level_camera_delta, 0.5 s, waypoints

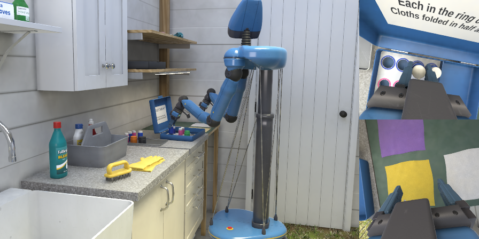R 174 426 3301, -42 90 11, 26 0 96, 94. L -62 455 2903, -42 90 13, 31 0 95, 35. Base. Camera 538, 0 14 99, 100 -1 0

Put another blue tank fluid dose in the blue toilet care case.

R500500500 L501511500500500500494 B500500500
